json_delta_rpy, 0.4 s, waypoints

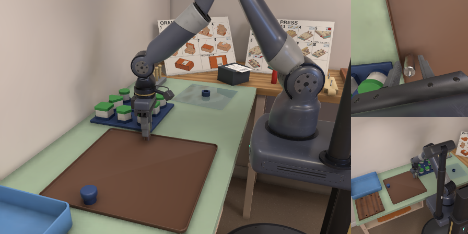R 510 127 41, 0 0 -100, -18 98 0, 40. Base. Camera 112 972 537, 30 -85 -44, -94 -33 0

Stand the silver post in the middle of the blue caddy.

{"arm": {"position": {"x": -0.4, "y": 0.5, "z": -0.1}, "grip": 0.10}}
